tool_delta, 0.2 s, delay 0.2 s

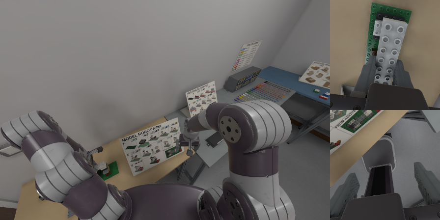R 124 604 303, 0 100 0, 100 0 1, 94. L -444 739 246, 0 100 0, -49 0 87, 31. Base. Camera 872, 0 69 72, 100 0 0

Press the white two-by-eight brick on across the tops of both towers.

R499500500500500500500 L499499511500500500492 B500500500
